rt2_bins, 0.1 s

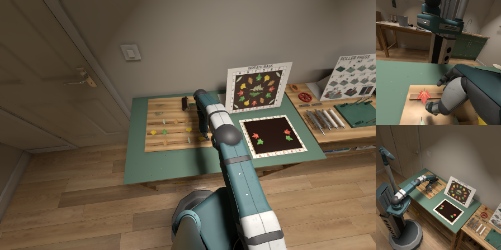R 277 463 59, 29 -39 -87, -81 -58 0, 32, tips 15 15 124, 15 79 126, 7 44 74. Base. Head 58 60. Camera -25 230 788, 27 42 -87, 85 -53 0

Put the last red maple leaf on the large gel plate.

0 132 121 125 128 128 125 170 128 128 128 128 128 128 128 128 128 128 128 128 128 128
